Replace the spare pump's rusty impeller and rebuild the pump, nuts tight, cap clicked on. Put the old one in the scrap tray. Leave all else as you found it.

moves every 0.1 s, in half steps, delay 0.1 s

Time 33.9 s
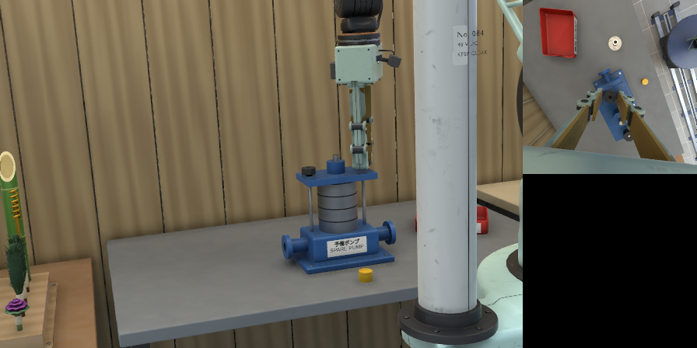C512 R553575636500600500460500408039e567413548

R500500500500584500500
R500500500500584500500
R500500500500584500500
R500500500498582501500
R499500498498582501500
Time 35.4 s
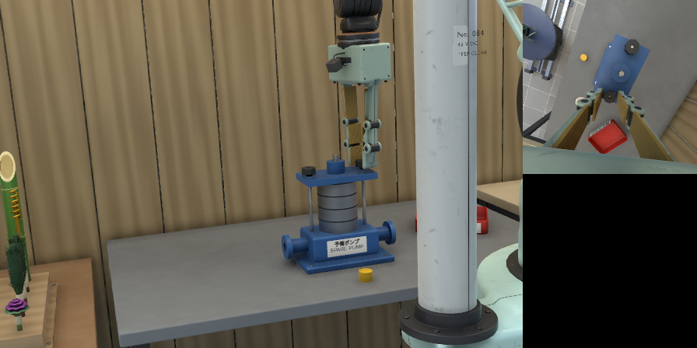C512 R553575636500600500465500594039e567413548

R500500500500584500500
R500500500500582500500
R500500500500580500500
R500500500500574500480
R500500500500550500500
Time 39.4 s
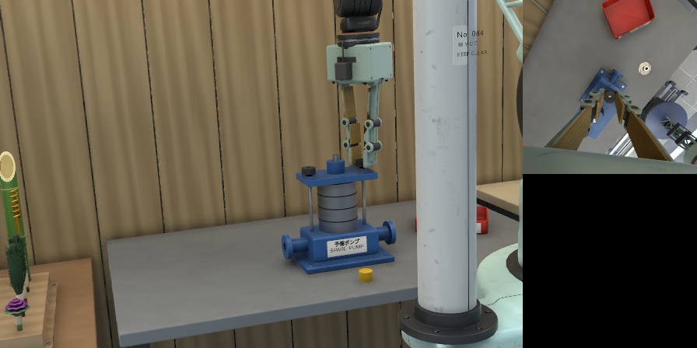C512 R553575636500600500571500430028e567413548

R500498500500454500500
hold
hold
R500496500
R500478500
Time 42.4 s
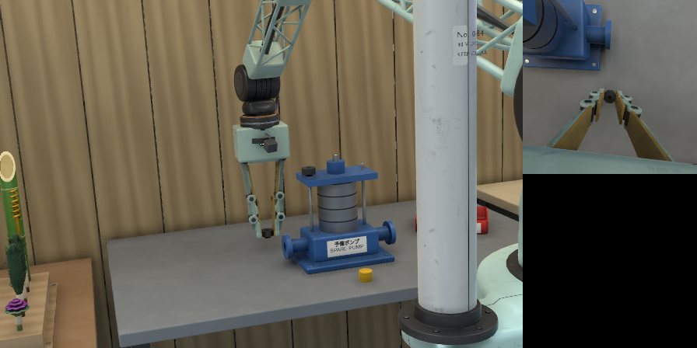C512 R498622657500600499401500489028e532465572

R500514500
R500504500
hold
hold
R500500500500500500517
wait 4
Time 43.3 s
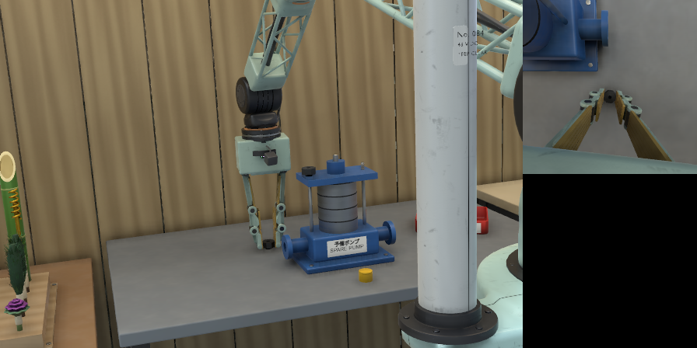C512 R498625657500600500401500489028e532466572

hold
hold
hold
R500488500
R500464500
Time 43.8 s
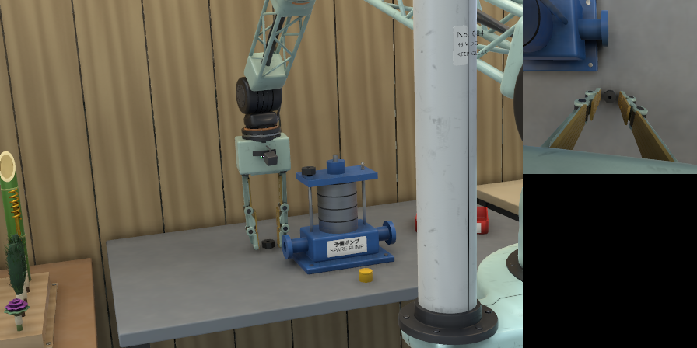C512 R498625657500600500401500489046e532466572

R500438500500512500496
R500422500500532500500
R502418499500552500500
R503414497497566499500
R503416497497572499500
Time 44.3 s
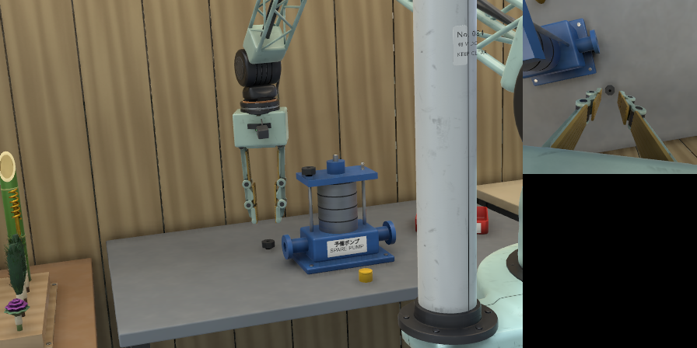C512 R498604657500600501403500523042e534452566

R505418496497574499500
R506418493498574501500
R507418492498574501500
R510418489497576499500
R513418485497576499500
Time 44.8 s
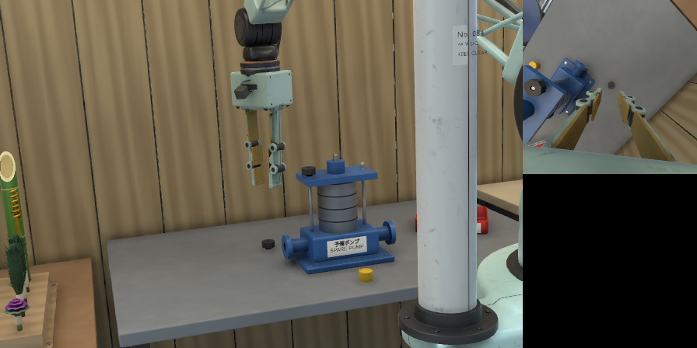C512 R500583655500600501439499580042e537438560

R517420479497576499500
R521424475497574499500
R527430468497574499500
R534438458497576499500
R542452448497578499500
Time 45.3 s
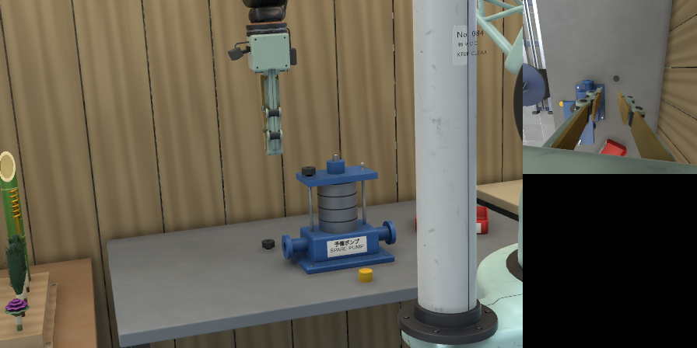C512 R507564647500600501505499600042e543422550

R549470440497578499500
R557490436497578499500
R558504434497578499500
R548518442497570499500
R534532458497558499500
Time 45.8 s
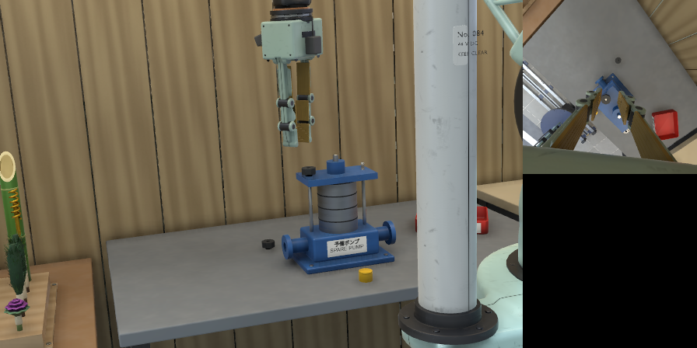C512 R519561633499600501564499577042e550410540

R519550478497540499500
R507564492
R502562499
R500542500
R500520500499500498477
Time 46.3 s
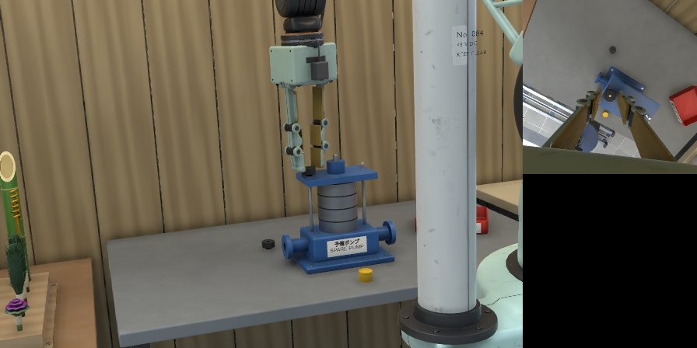C512 R522575628500600500580500560042e550413543

R500508500
R500502500500500500500
hold
hold
hold
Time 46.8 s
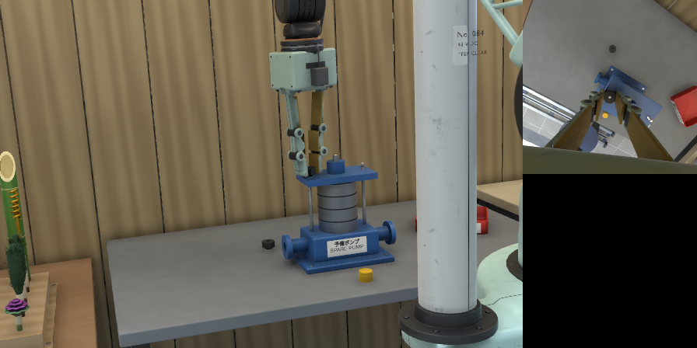C512 R522576628500600500580500560028e550413544

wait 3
R500498500500466500500
R500498500500432500500
R500498500500416500500
R500498500500416500500
R500498500500416500500
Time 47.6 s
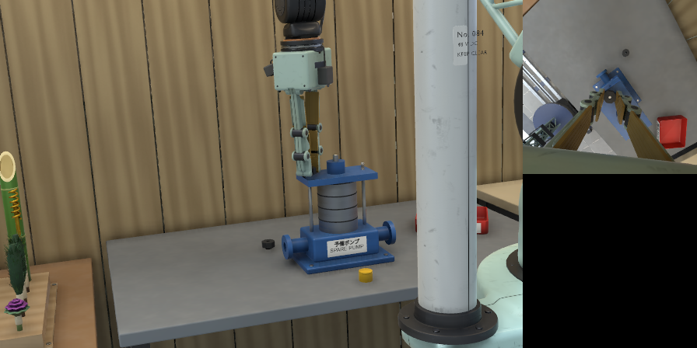C512 R522576628500600500537500593028e550413544

R500498500500418500500
R500498500500418500500
R500498500500416500500
R500498500500416500500
R500498500500416500500
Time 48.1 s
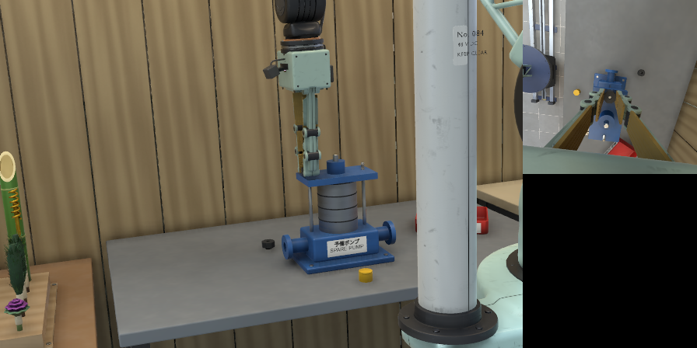C512 R522576628500600500469500595028e550413544

R500498500500416500500
R500498500500418500500
R500498500500418500500
R500498500500416500500
R500498500500416500500
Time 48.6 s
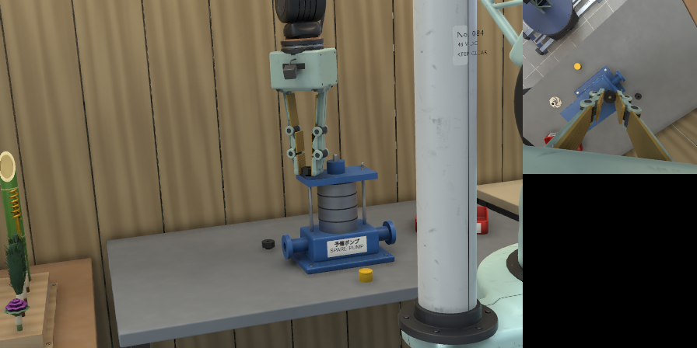C512 R522576628500600500409500540028e550413544

R500498500500416500500
R500498500500416500500
R500498500500416500500
R500498500500418500500
R500498500500418500500
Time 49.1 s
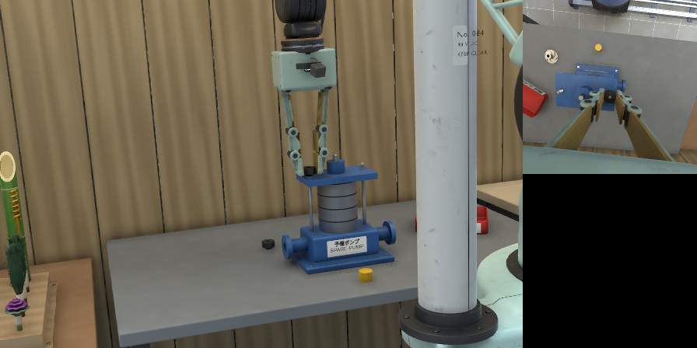C512 R523576628500600500406500466028e550413544

R500498500500416500500
R498498501500416500500
R498498501500416500500
R498498501500418500500
R500498500500418500500
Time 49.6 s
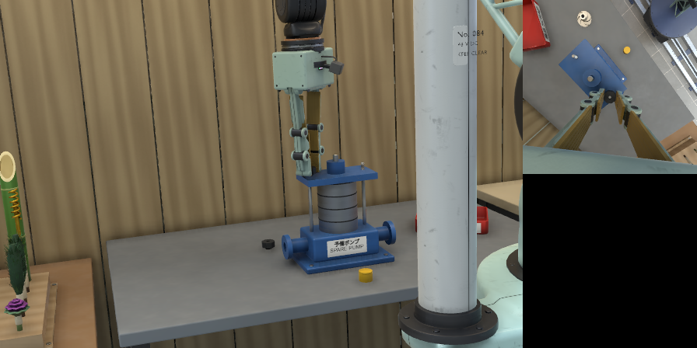C512 R523576628500600500456500410028e550413544

R500498500500416500500
R500498500500416500500
R498498501500416500500
R498498501500416500500
R498498501500418500500
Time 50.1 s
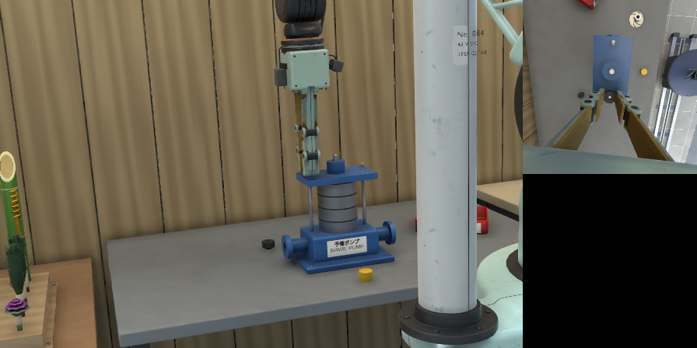C512 R523576628500600500531500405028e550413544

R500498500500418500500
R500498500500434500500
R500498500500464500500
hold
hold
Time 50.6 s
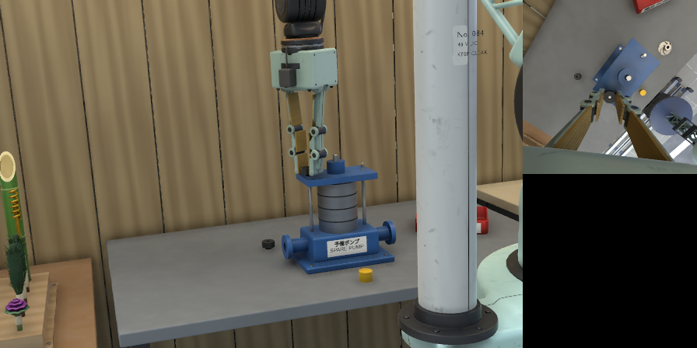C512 R523576628500600500570500429028e550413544

hold
hold
hold
R499496498
hold
hold
R500496500500500500510
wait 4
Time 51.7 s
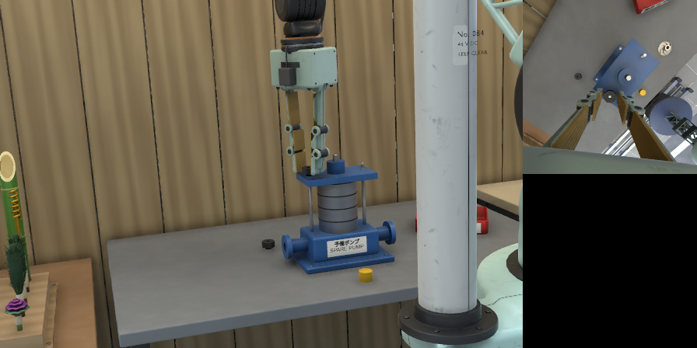C512 R522575628500600500570500429039e550413544

hold
R500500500500516500500
R500500500500548500500
R500500500500574500500
R500500500500582500500
R500500500500582500500
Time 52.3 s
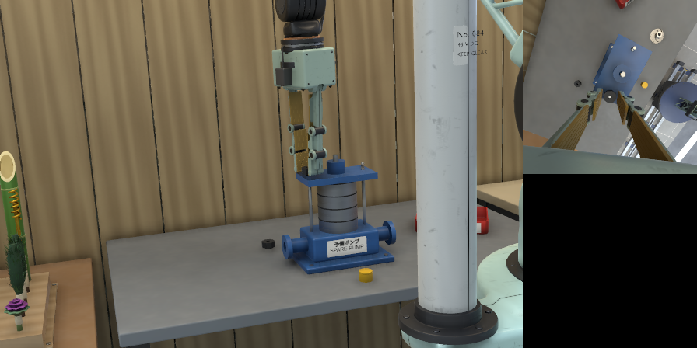C512 R523575628500600500545500411039e550413544

R500500500500584500500
R500500500500584500500
R500500500500584500500
R500500500500584500500
R500500500500584500500
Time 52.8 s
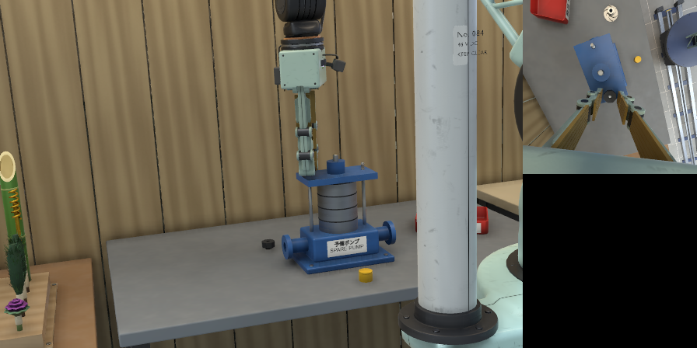C512 R523575628500600500471500404039e550413544

R500500500500582500500
R500500500500582500500
R500500500500584500500
R500500500500584500500
R500500500500582500500
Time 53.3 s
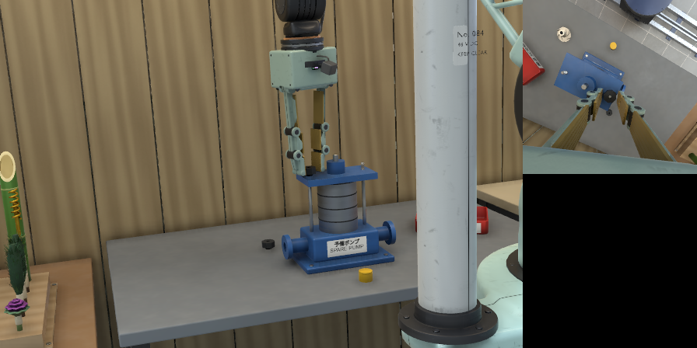C512 R523575628500600500413500451039e550413544

R500500500500582500500
R500500500500584500500
R500500500500584500500
R500500500500582500500
R500500500500582500500
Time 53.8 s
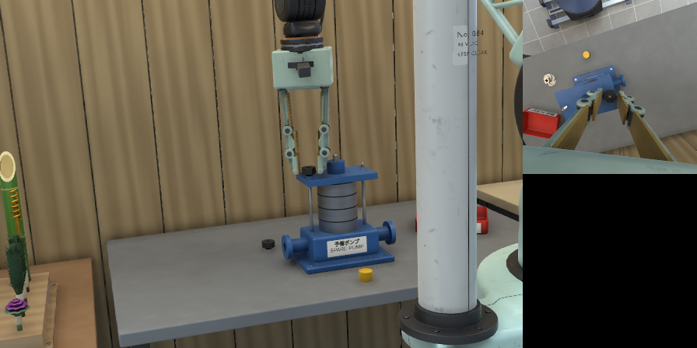C512 R523575628500600500403500526039e550413544

R500500500500584500500
R500500500500584500500
R500500500500584500500
R500500500500584500500
R500500500500582500500
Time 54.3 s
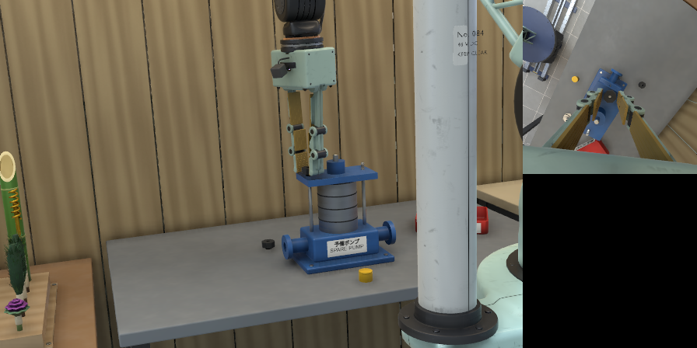C512 R523575628500600500448500586039e550413544

R500500500500582500500
R500500500500584500500
R500500500500584500500
R500500500500582500500
R500500500500580500500
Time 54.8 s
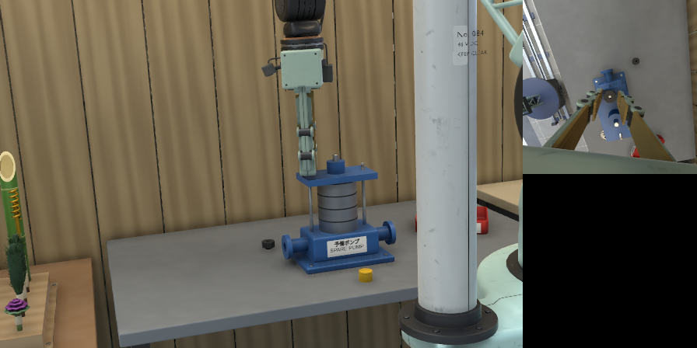C512 R523575628500600500522500597039e550413544

R500500500502576499500
R500500500502560499480
R498500501500530500500
R500500500500508500500
hold
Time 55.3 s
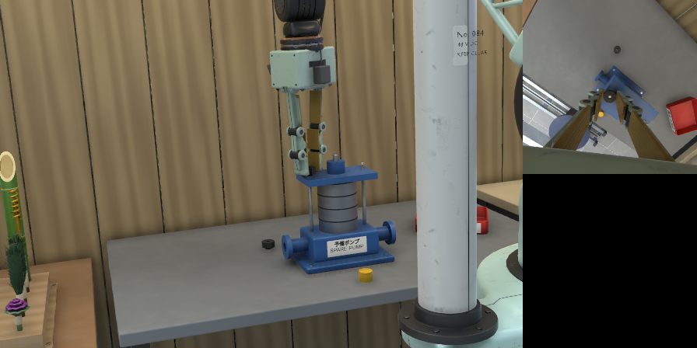C512 R522575628500600500572500570029e550413544

hold
hold
R500500500500484500500
R500500500500452500500
R500500500500426500500
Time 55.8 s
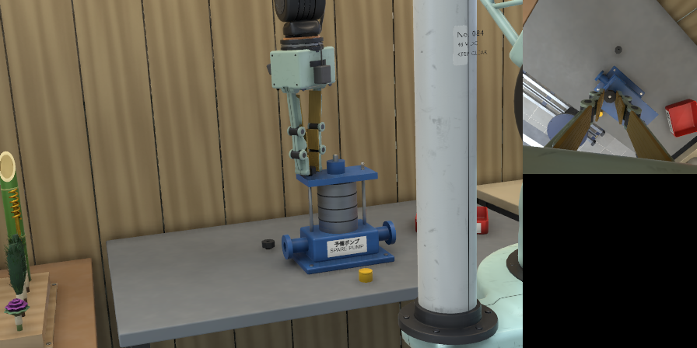C512 R522575628500600500565500576028e550413544

R500500500500418500500
R500500500500418500500
R500500500500416500500
R500500500500416500500
R500500500500416500500
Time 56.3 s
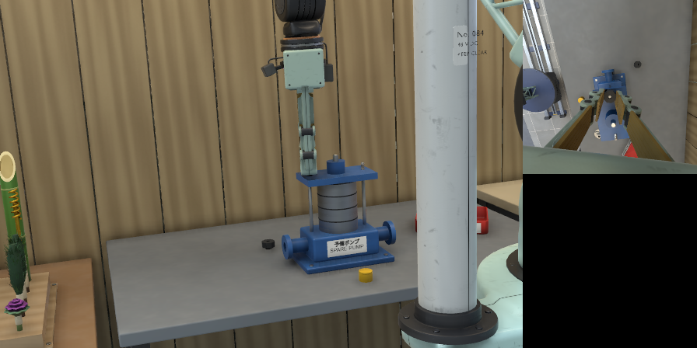C512 R522575628500600500488500599028e550413544

R500500500500418500500
R500500500500418500500
R500500500500416500500
R500500500500416500500
R500500500500416500500
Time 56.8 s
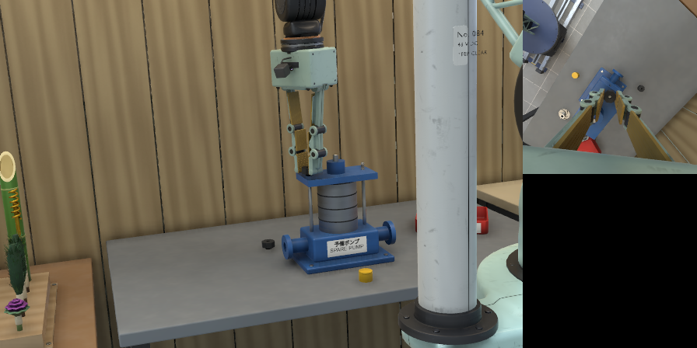C512 R522575628500600500428500569028e550413544

R500500500500416500500
R500500500500416500500
R500500500500418500500
R500500500500418500500
R500500500500416500500
